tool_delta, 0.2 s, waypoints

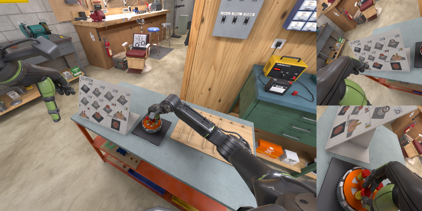R -22 543 465, 0 100 0, -67 0 74, 14, tips 15 33 124, 25 62 126, 6 62 125, -10 40 60, -21 40 54. L -277 231 264, 1 100 0, 22 0 -97, 96, tips 15 12 123, 21 -106 124, 4 -106 125, -13 -107 122, -28 -104 102. Base. Camera 657, 0 67 74, 100 0 0

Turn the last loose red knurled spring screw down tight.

R501500499500500555486t502517494i498488496m500492496r500500498l500500498 L500500500500500500500 B500500500
